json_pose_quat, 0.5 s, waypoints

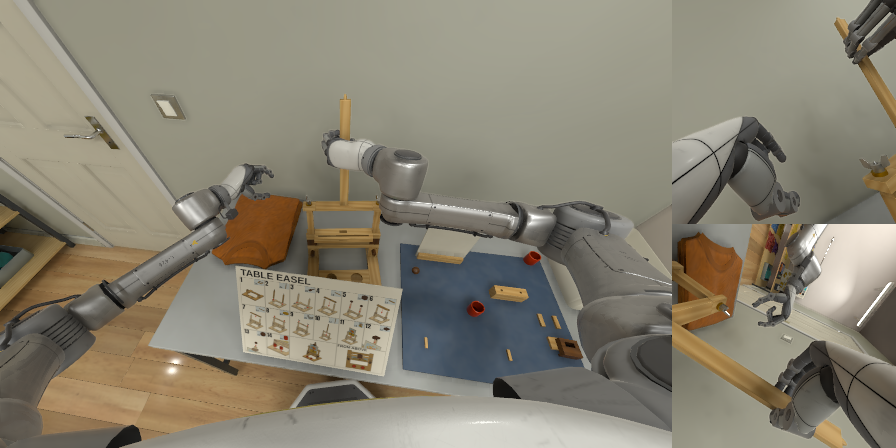R 682 -84 455, 97 -10 -23, 10 99 -3, 21, tips 15 27 134, 25 64 135, 7 65 136, -11 65 131. L 725 142 293, 41 -56 -72, -75 24 -61, 28, tips 14 -20 134, 16 -82 135, 7 -47 80, -11 -44 71. Base. Camera 131 -8 825, 62 -7 -79, -11 -99 0
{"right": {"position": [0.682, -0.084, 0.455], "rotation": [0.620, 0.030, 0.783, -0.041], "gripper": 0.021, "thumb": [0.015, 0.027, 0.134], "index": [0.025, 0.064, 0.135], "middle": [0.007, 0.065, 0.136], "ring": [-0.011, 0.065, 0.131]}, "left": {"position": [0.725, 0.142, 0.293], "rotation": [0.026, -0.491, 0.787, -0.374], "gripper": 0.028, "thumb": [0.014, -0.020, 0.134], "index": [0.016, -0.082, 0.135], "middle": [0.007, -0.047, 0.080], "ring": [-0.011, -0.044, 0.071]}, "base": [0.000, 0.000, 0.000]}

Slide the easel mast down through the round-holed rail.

{"right": {"position": [0.670, -0.087, 0.357], "rotation": [0.603, 0.023, 0.797, -0.023], "gripper": 0.006, "thumb": [0.016, 0.047, 0.129], "index": [0.023, 0.052, 0.131], "middle": [0.006, 0.060, 0.134], "ring": [-0.011, 0.061, 0.130]}, "left": {"thumb": [0.013, -0.019, 0.134]}}
